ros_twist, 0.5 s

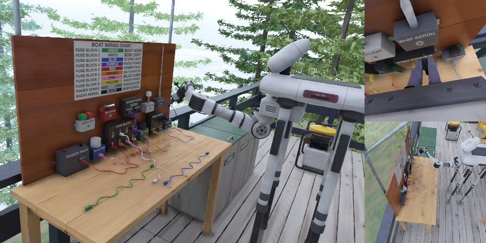R 932 -172 248, 71 -2 -71, -3 -100 0, 13. Base. Camera -51 1485 732, 44 -85 -30, -87 -49 11

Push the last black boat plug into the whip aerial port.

twist: {linear: {x: 0.039, y: 0.008, z: 0.004}, angular: {x: 0.00, y: 0.00, z: 0.00}}
gripper: {position: 0.000}
cmd_vel: {linear: {x: 0.000, y: 0.000}, angular: {z: 0.000}}
